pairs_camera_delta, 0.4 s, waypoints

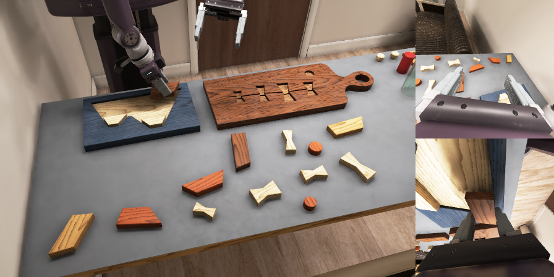R -140 -169 1164, 39 54 75, -23 -73 65, 46. L 25 -256 918, -19 96 -21, -98 -19 5, 94. Base. Camera 828, -1 -66 -75

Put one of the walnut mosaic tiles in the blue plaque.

R: position x=+0 y=+10 z=+12 rotation rx=+0.1 ry=+0.4 rz=-0.2 grip=-10 | L: position x=-1 y=+0 z=+0 rotation rx=+0.0 ry=+0.0 rz=+0.0
